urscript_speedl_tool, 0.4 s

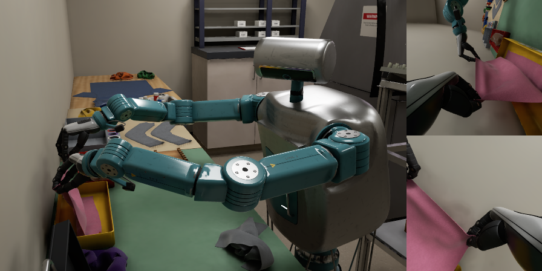R -416 432 1132, -37 90 -21, -86 -42 -30, 0, tips 14 41 125, 24 49 125, 3 50 126. L -358 431 910, -69 73 -3, 39 33 -86, 0, tips 16 -44 122, 21 -54 125, 4 -53 125. Base. Camera 589, 0 31 95, 100 0 0

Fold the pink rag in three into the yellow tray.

speedl(in_tool([-0.002, 0.023, -0.005, 0.00, 0.00, 0.00]), a=5) # right
rq_move(254) # right
set_thumb([0.000, 0.000, 0.000]) # right
set_index([0.000, 0.000, 0.000]) # right
set_middle([0.000, 0.000, 0.000]) # right
speedl(in_tool([-0.026, -0.008, 0.005, 0.04, -0.09, 0.02]), a=5) # left
rq_move(255) # left
set_thumb([0.000, 0.000, 0.000]) # left
set_index([0.000, 0.000, 0.000]) # left
set_middle([0.000, 0.000, 0.000]) # left
set_base([0.000, 0.000, 0.000])
